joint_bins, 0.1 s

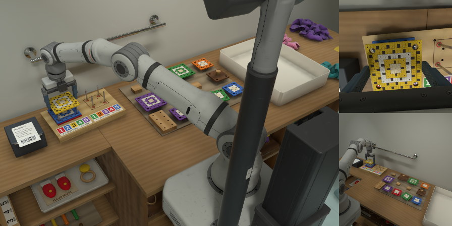R joints -24 68 43 -1 67 21, 754 299 101, 6 0 -100, 6 -100 0, 103. Torso joints 490. Base. Camera -419 578 994, 63 -43 -64, -55 -83 2

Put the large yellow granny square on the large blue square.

128 131 127 128 126 128 216 128 128 128 128
